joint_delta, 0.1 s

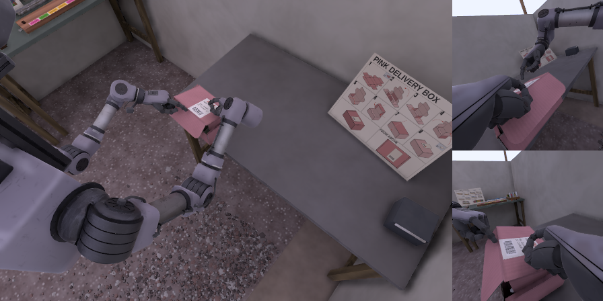R joints 29 4 85 52 -90 -6, 570 -120 935, -31 56 -77, 86 50 1, 0, tips 32 78 94, 26 110 121, 5 40 64, -11 38 58, -27 36 54. L joints 16 4 85 -124 73 133, 520 48 918, 1 -43 -90, -65 68 -33, 0, tips 33 -78 95, 26 -109 122, 5 -40 64, -11 -37 59, -27 -36 55. Torso joints 482. Base. Camera 64 -496 1810, 39 26 -88, 45 -89 -6

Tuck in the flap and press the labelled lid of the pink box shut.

R498502499506503499500t500500500i500500500m500500500r500500501l500500500 L500494487494479493500t501500500i501498499m500500500r500500500l500500500 B500500500
